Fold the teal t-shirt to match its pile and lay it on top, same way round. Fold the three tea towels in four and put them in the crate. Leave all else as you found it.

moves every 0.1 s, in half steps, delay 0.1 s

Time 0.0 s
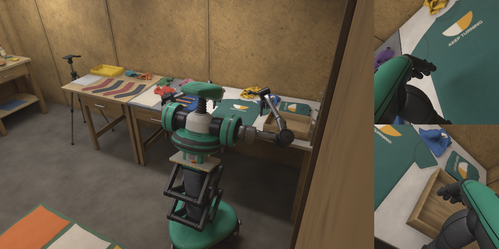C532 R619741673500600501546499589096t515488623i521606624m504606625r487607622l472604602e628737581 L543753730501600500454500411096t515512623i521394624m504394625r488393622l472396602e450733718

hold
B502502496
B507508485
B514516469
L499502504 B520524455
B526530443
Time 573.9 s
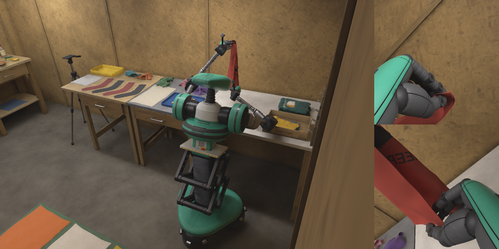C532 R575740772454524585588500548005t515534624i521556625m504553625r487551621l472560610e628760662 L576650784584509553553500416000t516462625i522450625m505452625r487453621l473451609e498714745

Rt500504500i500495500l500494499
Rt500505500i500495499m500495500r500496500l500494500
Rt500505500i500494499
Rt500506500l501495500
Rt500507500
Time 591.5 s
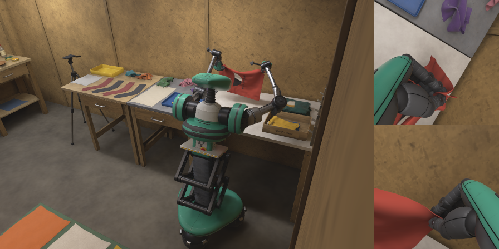C532 R638708774505588548534453582000t514544624i522551626m503547625r487547621l473549609e638722658 L560706814560534573547412503000t516459624i522448626m505451626r487453621l473451609e510732741

hold
hold
hold
hold
hold
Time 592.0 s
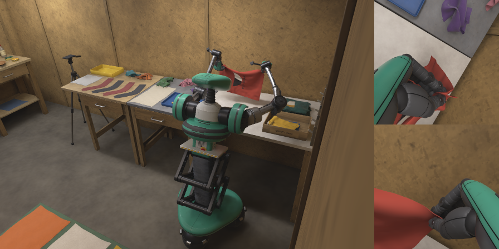C532 R638708774505588548534453582000t514544624i522551626m503547625r487547621l473549609e638722658 L560706814560534573547412503000t516459624i523448626m505451626r487453621l473451609e510732741

hold
hold
hold
hold
hold
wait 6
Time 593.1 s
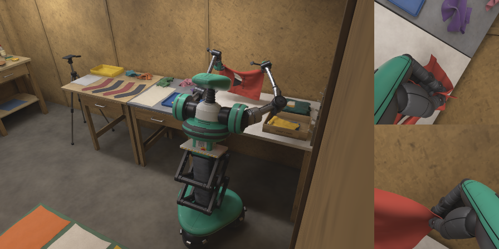C532 R638708774505588548534453582000t514544624i522551626m503547625r487547621l473549609e638722658 L560706814560534573547412503000t516459624i523448626m505451626r487453621l473451609e510732741

hold
hold
hold
hold
hold
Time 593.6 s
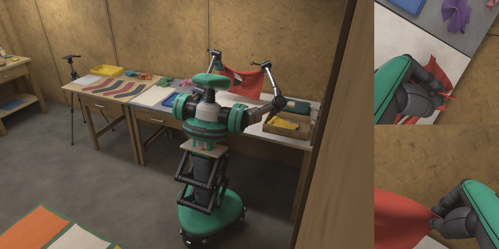C532 R638708774505588548534453582000t514544624i522551626m503547625r487547621l473549609e638722658 L560706814560534573547412503000t516459624i523448626m505451626r487453621l473451609e510732741

hold
hold
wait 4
R503500500 L499500501503502500500
R504500501 L499502504507506501500
R504502504501500499500 L497504508513508504500
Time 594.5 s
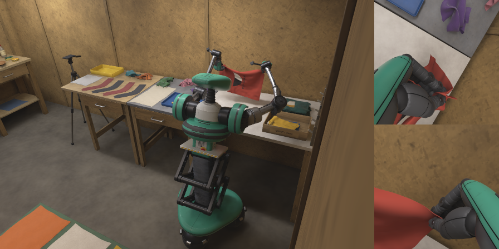C532 R638708774505588548534453582000t514544624i522551626m503547625r487547621l473549609e638722658 L560706814561533572547412501000t516459624i523448626m505451626r487453621l473451609e510734741

R504502507 L496504510517510506500
R507504507503500500500 L496504513520510506500
R509502506503500500500 L496504513520510506500
R509502506 L497504511520510506500
R506500506503500500500 L496502510520510506500
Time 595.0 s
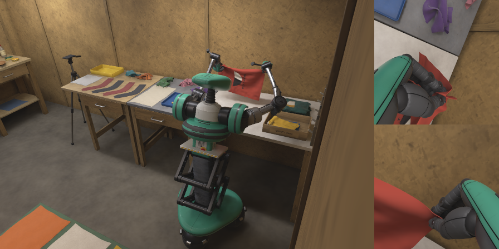C532 R640709776506587550534452581000t514544624i522551626m503547625r487547621l473549609e638722659 L559707817565525572551416482000t516459624i523448626m505451626r487453621l473451609e506740742

R506502506504500499500 L494504511517510506500
R507502504 L497504511517510506500
R507502504 L499504510516510504500
R506502503 L496502507513506504500
L496500504507504501500
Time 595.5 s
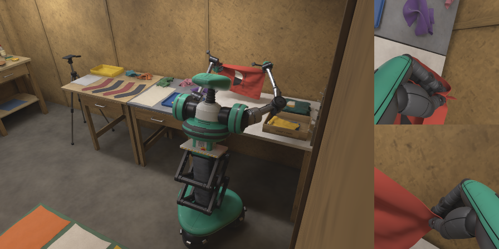C532 R641710777506586551533450580000t514544624i522551626m503547625r487547621l473549609e638723660 L559708820570518569553422467000t516459624i523448626m505450626r487453621l473451609e502746743

hold
hold
hold
hold
hold
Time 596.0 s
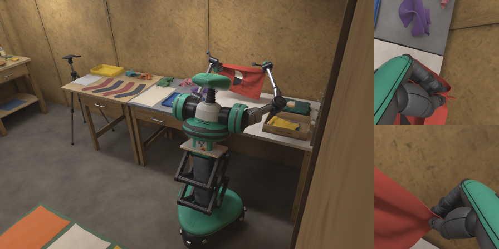C532 R641710778506586551533450580000t514544624i522551626m503547625r487547621l473549609e638723660 L559707820571517569553422465000t516459624i523448626m505450626r487453621l473451609e502747743

hold
hold
L497500500
L499508499501502504500
L499518499506504508500
L501530499510508513500
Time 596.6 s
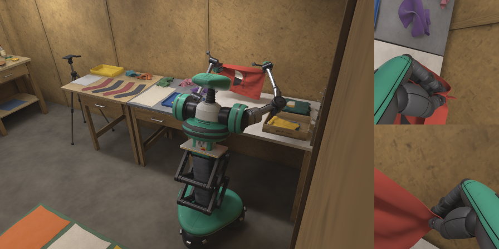C532 R641710777506586551533450580000t514544624i522551626m503547625r487547621l473549609e638723660 L559709820571518568554425463000t516459624i523448626m505450626r487453621l473451609e501748743

L504538499513510516500e473532499
L504544499514512520500
L503544497514512520500
L504544496514512520500
L504542496516512518500
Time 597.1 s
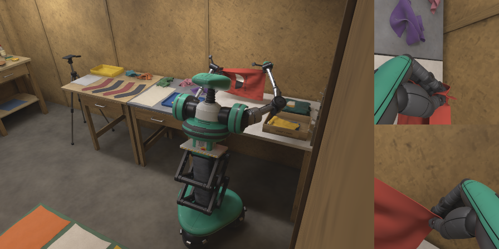C532 R641710777506586551533450580000t514544624i522551626m503547625r487547621l473549609e638723659 L560720819574522563561439449000t516459624i523448626m505450626r487453621l473451609e494757742

L503534497513510516500
R500498500 L501526499509508511500
L500512500
L500504500
hold
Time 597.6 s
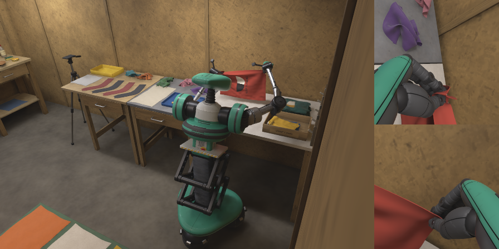C532 R641710778506586551533450580000t514544624i522551626m503547625r487547621l473549609e638723660 L561726819576524561563448442000t516459624i523448626m505450626r487453621l473451609e491761741

hold
hold
hold
L499498499501500501500
hold
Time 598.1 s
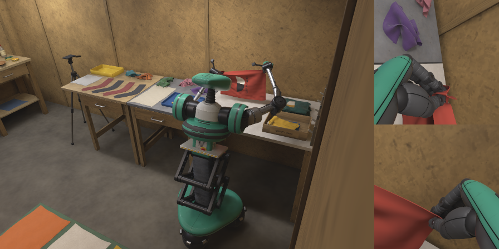C532 R641710778506586551533450580000t514544624i522551626m503547625r487547621l473549609e638723660 L561726819576524561563448442000t516459624i523448626m505450626r487453621l473451609e491761741

hold
Le479488513
Le456470524
Le442456530
Le442450527
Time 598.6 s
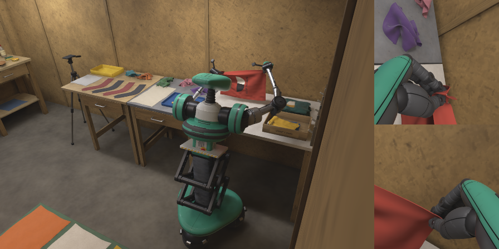C532 R641710778506586551533450580000t514544624i522551626m503547625r487547621l473549609e638723660 L561726819575524561563449442000t516459624i523448626m505450626r487453621l473451609e484756744

L497500500e445448524
Le449444520
Le452440517
L497500500e456438513
Le466450509
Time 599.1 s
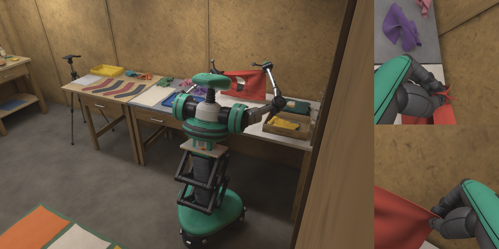C532 R641710778506586551533450580000t514544624i522551626m503547625r487547621l473549609e638723660 L561726819575524561563449442000t516459624i523448626m505450626r487453621l473451609e472742749

hold
L497500500
hold
hold
hold
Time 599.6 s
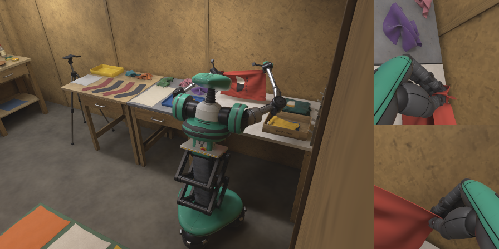C532 R641710778506586551533450580000t514544624i522551626m503547625r487547621l473549609e638723660 L561726819576524561563449442000t516459624i523448626m505450626r487453621l473451609e470739750

hold
hold
R499514496 L499514496503502503500
R496528493499498501500 L497528492507506504500
R493536484496498501500 L494538486511512508500
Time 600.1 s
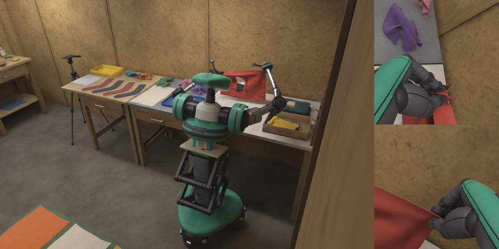C532 R641713777506586551533450580000t514544624i522551626m503547625r487547621l473549609e638725658 L561729818576524560563451440000t516459624i523448626m505450626r487453621l473451609e468740749

R489532477496500501500 L489536480513516510500
R484528468493500501500 L483528469514518511500e448510490
R479520462492500503500 L479520462516518513500e443504489
R477516458490500504500 L477516458516518513500
R479516459490500504500 L477518458516520513500
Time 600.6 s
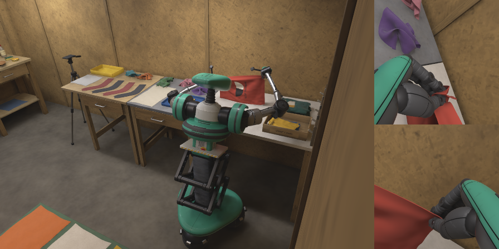C532 R637720769504589546534456583000t514544624i522551626m503547625r487547621l473549609e641727652 L557735810582525552557465426000t516459624i523448626m505450626r487453621l473451609e456743746

R480518460490500504500 L480520460513520513500
R480520463492500503500 L480522463513522513500
R480520463492500503500 L480522463513522510500
R482520465490500501500e507496476 L480522463513522510500
R484516470490500501500 L484518470511518508500
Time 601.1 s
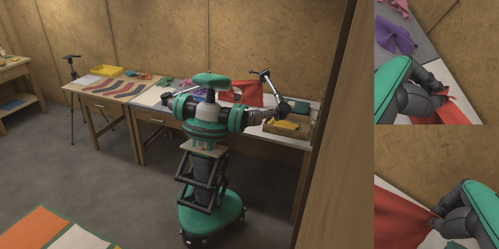C532 R632725759502592539535463586000t514544624i522551626m503547625r487547621l473549609e643728646 L552741800587528540546480413000t516459624i523448626m505450626r487453621l473451609e442744741

R489512477 L487514479509512506500
hold
R499504496 L497502497501504501500
hold
hold
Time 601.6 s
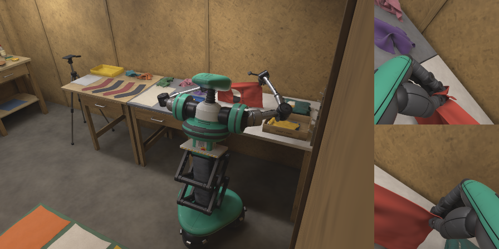C532 R630727756502593537535465587000t514544624i522551626m503547626r487547621l473549609e644728644 L551743797589529535541485410000t516459624i523448626m505451626r487453621l473451609e438744739

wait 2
R501498499
R500500497 L499500499
R497506492499500501500 L496506493503504503500
R491518483496500501500 L491514486506508503500
R484530470493500501500 L486524475509514506500
R482540462493500501500 L482532468510520507500
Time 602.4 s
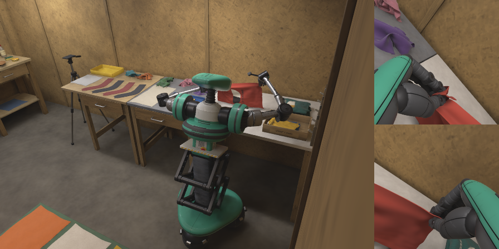C532 R629730754501594535536467587000t514544624i522551626m503547626r487547621l473549609e644729641 L550745795590530533538487408000t516459624i523448626m505450626r487453621l473451609e435743737

R479546459493500501500 L482534465510522510500
R479548459492498503500 L482534468510520510500
R479548459492498503500 L482534468509520508500
R479548459492498503500 L483534466509520508500
R479548459490500501500 L483532469509520508500
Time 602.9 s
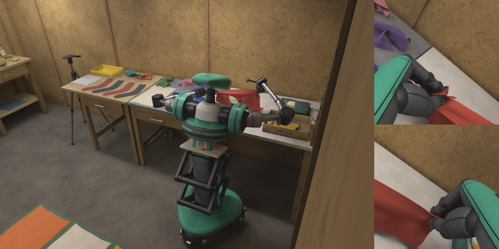C532 R624742744500596529536473589000t514544624i522551626m503547626r487547621l473549609e646732632 L546754787592535520522498402000t516459624i523448626m505451626r487453621l473451609e425741730

R479548459492500500500 L483532469509518508500
R480550460493498501500 L483532472506518508500
R479550459493498501500 L484532470506518508500
R479550462493498501500 L486530472506518508500
R479550462493498501500 L484530473504516507500
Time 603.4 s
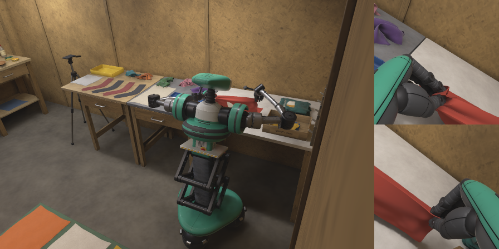C532 R618754733499597523535479591000t514544624i522551626m503547626r487547621l473549609e646734623 L542762779591541508506505400000t516459624i523448626m505451626r487453621l473451609e419738725

R480552463493496501500 L486528475504516507500
R480550460493496501500 L487526473504516507500
R480548460493496501500 L487524473506514508500
R479546459493498501500 L487524473506514508500
R477546458490498501500 L486522475507514510500
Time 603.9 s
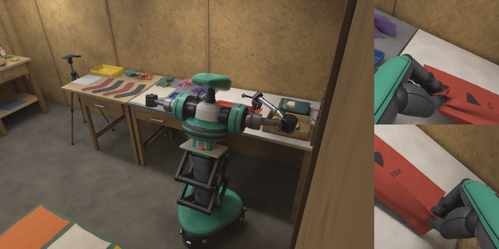C532 R613767723497598518533484593000t514544624i522551626m503547626r487547621l473549609e645735615 L539770771588547498493509401000t516459624i523448626m505451626r487453621l473451609e416735721

R476546456490496501500 L486522475506514511500
R477546458490496501500 L486522475506514511500
R477542458492496500500 L489520475506514511500
R482534465493498501500 L489516480506512508500
R487524473493498501500 L491510486504508507500
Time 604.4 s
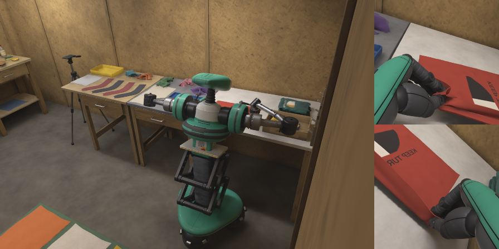C532 R607779712496599510530491595000t514544624i522551626m503548626r487547621l473549609e643734608 L536775765583555490480513403000t516459624i523448626m505451626r487453621l473451609e414732718

R494512486 L493504493
hold
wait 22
Lt503472486
L497500500t501483492i498511495m499501497r500494501l498494501
L496500499t499503499i499493500m499489500r499486501l498487501
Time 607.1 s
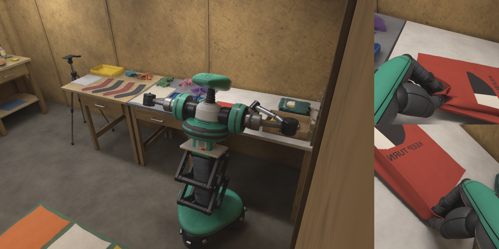C532 R606781710495600508530494595000t515544624i522551626m503548626r487547621l473549609e643734607 L535777763581557489477514404000t516459624i523448626m505451626r487453622l473451609e413731717

L494500497t499515501i499486500m500485500r500477502l500483500
L494500494t499519501i499484499m500488499r500483500l501485500
L496500493i499487499m500488500l501492499
L497500494t500506500i499494499m500493500r501498498l501494499
L497500497i499499500
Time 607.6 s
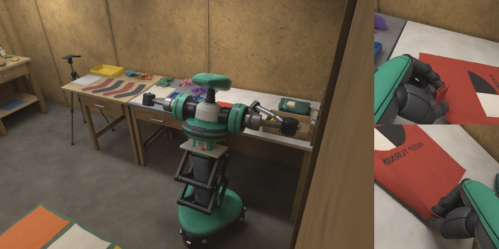C532 R606781710495600508530494595000t515544624i522551626m503548626r487547621l473549609e643734607 L534777762581557489477514404028t515476624i521431625m504434625r487431622l472432609e412730716

Ll500497500
Li500501500
L500500500
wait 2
Lt500499500r500502500l500503500
Lt500495499i500503500m500501500r500505500l500506500
Lt500492498i500504499m500502499
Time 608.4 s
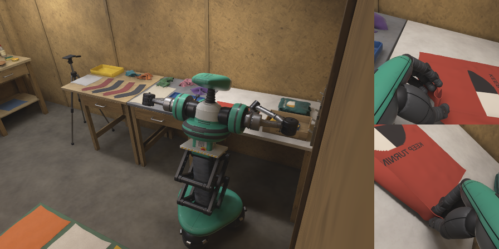C532 R606781710495600508530494595000t515544624i522551626m503548626r487547621l473549609e643734607 L534777762581557489477514404029t515475624i521431625m504431625r488432621l472430609e412730716

Lm500502500
Lt500496500r500502500
Lt500501501
Lt500503501i500499501r500502500l500501500
Ll500502500
Lr500502500
L494498500t500502501i500499500r500500501l500501500
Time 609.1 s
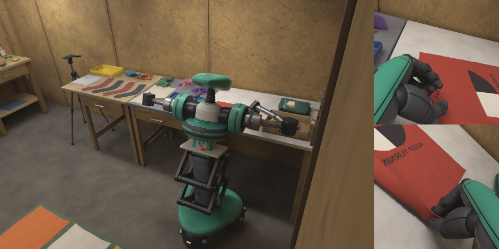C532 R606781710495600508530494595000t515544624i522551626m503548626r487547621l473549609e643734607 L534777762581557489477514404022t515471623i521434625m504433625r488438621l472435609e412730716

L483498500t500506501i500495500m500496500r500494501l500494501
L469496500501502501500t500511501i500490500m500491500r500490500l500488501
L456494502500504503500t500511500i500489500m500490500r500486500l499485500
L453492504500504503500l501490499
L460490506500506503500r500493500
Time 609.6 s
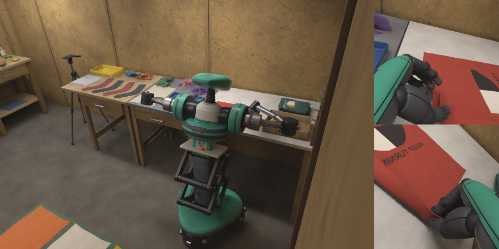C532 R606781710495600508530494595000t515544624i522551626m503548626r487547621l473549609e643734607 L527776762580558488476514404042t515481624i521424625m504424625r488426622l472423610e409724710

L472490506501506504500
R500500500 L483488506501506504500t500501500l500499500
L489486506501506507500
L492484506504508510500
L496484504504510513500
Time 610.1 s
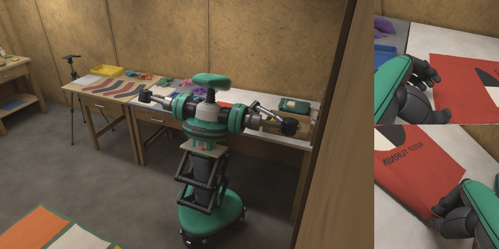C532 R606781710495600508530494595000t515544624i522551626m503548626r487547621l473549609e643734607 L521774763577562485470514405047t515484624i521422625m504422625r488422622l473420609e409715708

L497482503504512516500
L497480503506512517500
L499478504509512520500
L500478503509512523500
L500476503509514525500
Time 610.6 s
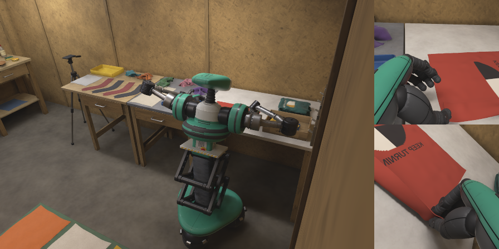C532 R606781710495600508530494595000t515544624i522551626m503548626r487547621l473549609e643734607 L519769764565574482459514410047t515484624i521422625m504422625r488422622l472420609e417696710

L503474503509516525500
L503474503510516527500
L503474503510516530500e582410486
L504472501511516531500e593410477
L507474501511516531500e583428476
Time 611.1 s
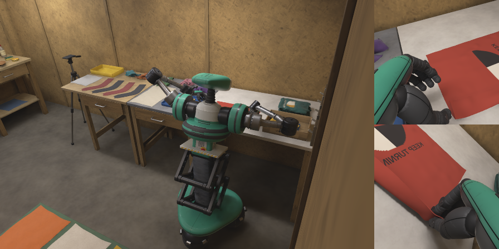C532 R606781710495600508530494595000t515544624i522551626m503548626r487547621l473549609e643734607 L519764765542589481444508417047t515484624i521422625m504422625r488422622l472420609e437673708

L506478500509514525500e551460483
L501484501506510517500e518486490
Le503498497
L499498501
hold
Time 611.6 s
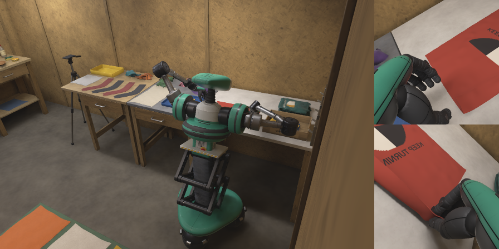C532 R606781710495600508530494595000t514544624i522551626m503548626r487547621l473549609e643734607 L519760765526595483436503423047t515484624i521422625m504422625r488422622l472420609e443668705

hold
hold
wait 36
R497500497496500501500t504528485i497481491
R496500493492500503500t503518491i498489495m501498497r500505501l499505501
R493500490486500506500t501498498i499504499m500511500r499514501l498511501
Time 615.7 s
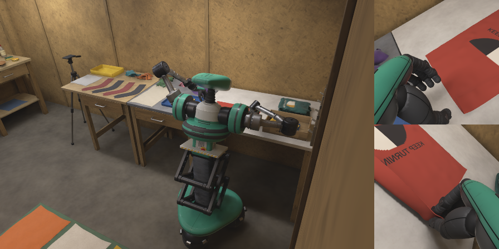C532 R606781709494600505530497595000t515545623i522552626m503548626r487548621l473550609e643734608 L520760765526595483436503423047t515484624i521422625m504422625r488422622l472420609e443668706

R494500489479500507500t501483501i499513500m501515500r500517501l499517500
R491502489476500507500t500479501i499515499m500521502r501512500l500517500e507500527
R491502489476500507500t500480502i499514499m501514500r501508499l501511499
R491502489479500507500t500492501i500506500m500506500r500506499l501506500
R493502487479500507500t500499500m500500499r500504500
